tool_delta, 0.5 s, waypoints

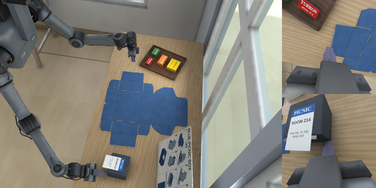R -146 1523 491, 70 70 13, -3 21 -98, 0. L 8 1423 1290, 10 100 -1, -10 0 -100, 0. Base. Camera 2324, 4 82 57, 100 -4 0

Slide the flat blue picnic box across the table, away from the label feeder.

R519516510505500493500 L504501498500500500501 B500500500
